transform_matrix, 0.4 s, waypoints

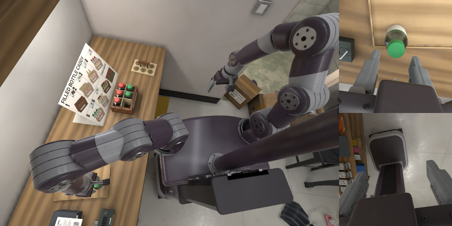R 325 -127 334, 0 0 -100, 0 -100 0, 94. L -57 530 146, 0 -1 -100, 97 -24 0, 48. Base. Camera -103 275 1019, 40 -16 -90, -13 -98 12
right matrix: 1.000 0.000 -0.001 0.325 0.000 -1.000 -0.001 -0.127 -0.001 0.001 -1.000 0.334; gripper: 0.094
left matrix: 0.240 0.971 -0.002 -0.057 0.971 -0.240 -0.006 0.530 -0.006 -0.001 -1.000 0.146; gripper: 0.048
base: 0.000 0.000 0.000

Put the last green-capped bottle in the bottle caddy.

right matrix: 1.000 0.000 -0.001 0.325 0.000 -1.000 -0.001 -0.126 -0.001 0.001 -1.000 0.334
left matrix: 0.240 0.971 -0.004 -0.056 0.971 -0.240 -0.003 0.533 -0.004 -0.003 -1.000 0.102
